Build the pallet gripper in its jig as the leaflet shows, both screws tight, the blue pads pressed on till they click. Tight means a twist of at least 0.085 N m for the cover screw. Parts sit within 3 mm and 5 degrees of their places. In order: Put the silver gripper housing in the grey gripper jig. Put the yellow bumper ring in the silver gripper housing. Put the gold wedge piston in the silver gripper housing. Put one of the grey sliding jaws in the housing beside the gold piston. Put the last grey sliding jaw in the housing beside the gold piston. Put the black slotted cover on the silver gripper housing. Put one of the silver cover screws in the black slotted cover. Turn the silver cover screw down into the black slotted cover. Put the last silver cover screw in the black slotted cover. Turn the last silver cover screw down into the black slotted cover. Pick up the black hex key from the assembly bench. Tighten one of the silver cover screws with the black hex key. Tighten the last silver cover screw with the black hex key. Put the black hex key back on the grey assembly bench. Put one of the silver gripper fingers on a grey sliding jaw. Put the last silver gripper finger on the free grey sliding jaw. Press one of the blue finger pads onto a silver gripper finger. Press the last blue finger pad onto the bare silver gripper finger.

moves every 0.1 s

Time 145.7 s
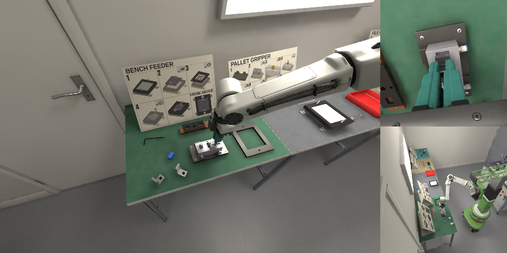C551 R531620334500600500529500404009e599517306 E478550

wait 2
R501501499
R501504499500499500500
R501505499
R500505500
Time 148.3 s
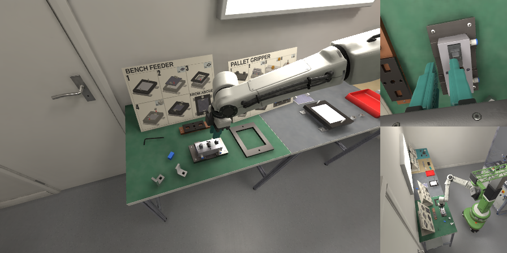C551 R527617340500600500530500405019e596516307 E478550

R471495542500500499540
R469498545500500500540e459512515
R469502545500499500540e456513513
R473506543500499500535
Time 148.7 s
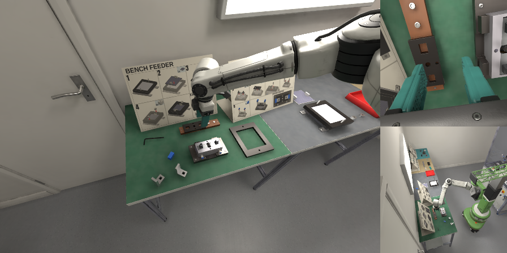C551 R514617359500600499531499405055e580521313 E478550

R481517529
R491526514501500500500
R498525505
R499518501
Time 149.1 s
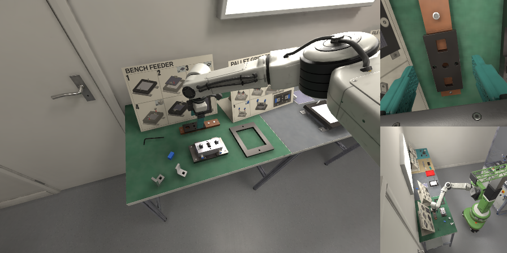C551 R510626365500600499531499405076e570530315 E478550

R500509500
hold
hold
hold
R495509498500501500500e492503501
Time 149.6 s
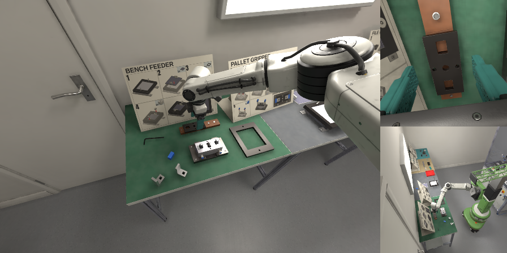C551 R510627365500600500531500405076e570532315 E478550

R491518496
R493520496
R497515498
R499508499
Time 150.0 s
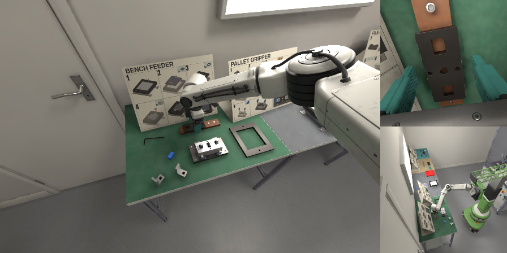C551 R508635364500600500530500405076e566536314 E478550

hold
hold
R501500500500501500460
R501500500500501500460
